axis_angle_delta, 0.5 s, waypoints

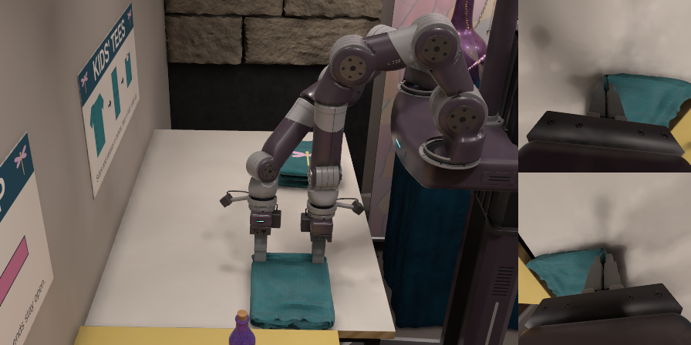R 468 195 46, 0 20 -98, 0 -98 -20, 7. L 329 192 48, 1 4 -100, -4 100 4, 7. Base. Camera 405 1428 967, 5 -87 -49, -100 -6 2

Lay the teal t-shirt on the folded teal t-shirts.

right position: 0.9 -11.0 16.7; rotation: -1.00 0.00 -0.03 8.7; gripper: 0.6
left position: 0.8 -10.5 16.6; rotation: -1.00 0.02 -0.01 23.9; gripper: 0.4
base: 0.0 0.0 0.0
